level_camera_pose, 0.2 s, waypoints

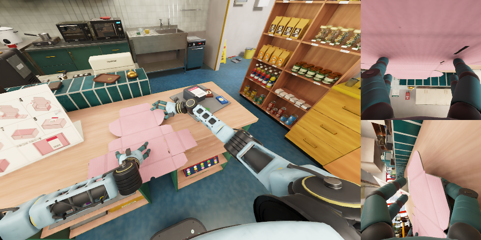R -142 468 543, -93 31 20, 33 94 9, 50, tips 19 -33 131, 19 33 131, -19 37 131, -19 -33 131. L -217 500 289, -30 61 73, -92 1 -38, 112, tips 17 66 131, 19 -66 131, -19 -66 131, -19 66 131. Base. Head -20 45. Camera 1387, 0 71 71, 100 0 0
R465617386407531520533594509050t500500500i500500500m500500500r500500500 L446625322470561573408501462112t500500500i500500500m500500500r500500500 B500500500 E500500

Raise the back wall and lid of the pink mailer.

R465614383403519517523594525036t500507499i500488498m500485498r500512498 L446626322470561573408500462112t501500500
